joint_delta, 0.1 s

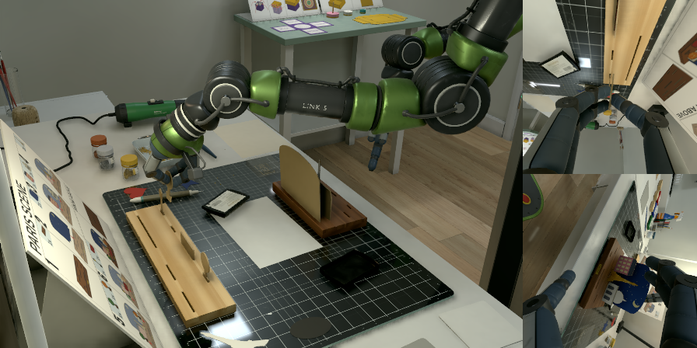R joints -22 -39 121 10 -66 -56, 261 -39 102, 30 78 -54, 6 55 83, 99, tips 0 -59 146, 12 57 146, -12 57 147. L joints 1 13 84 3 -49 -142, 666 168 140, 25 -44 -87, 87 49 0, 0, tips 0 9 145, 12 -6 146, -12 -6 146. Torso joints 702. Base. Camera 466 1067 634, 3 -88 -47, -100 -4 0

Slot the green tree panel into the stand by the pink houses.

R500500500500500501501t500500500i500500500m500500500 L495477628493389511501t500494497i500507497m500505498 B500500500
